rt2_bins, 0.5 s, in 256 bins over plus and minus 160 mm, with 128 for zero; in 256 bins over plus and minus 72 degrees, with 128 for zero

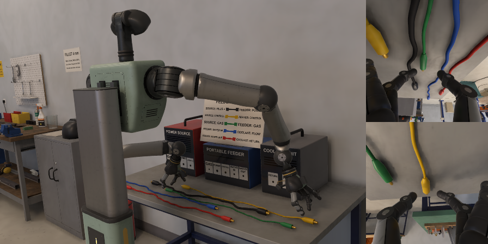R 484 -556 55, -1 -42 -91, 100 -2 0, 42, tips 0 -31 145, 23 103 129, 0 29 147, -23 103 129. L 404 188 48, 0 43 -90, -100 2 1, 42, tips 0 31 145, 23 -103 129, 0 -29 147, -23 -102 130. Base. Camera -848 -1181 680, 71 69 -16, 69 -72 -7

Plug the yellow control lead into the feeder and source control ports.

0 128 127 127 128 128 128 169 128 128 128 128 128 128 128 128 128 128 128 128 127 128 128 128 128 129 171 128 128 128 128 128 128 128 128 128 128 128 128 128 128 128
